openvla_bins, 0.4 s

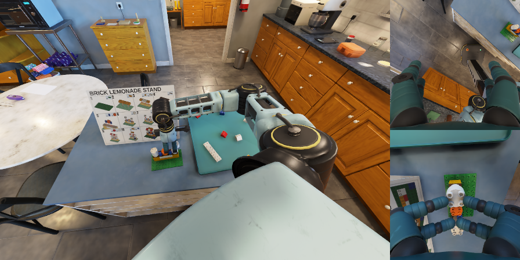R -110 72 619, 1 61 79, 14 78 -61, 20, tips 19 -17 109, 19 19 110, -19 9 104, -19 -7 104. L -464 113 13, 0 61 79, 75 -52 40, 112, tips 19 66 131, 19 -66 131, -19 -66 131, -19 66 131. Base. Head -41 52. Camera 645, 0 -61 -79

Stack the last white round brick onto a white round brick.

125 131 130 129 127 126 11 128 128 128 128 128 128 128 128 128 128 128 128 128 128 128 128 128 128 255 128 128 128 128 128 128 128 128 128 128 128 128 128 128 128 128 128
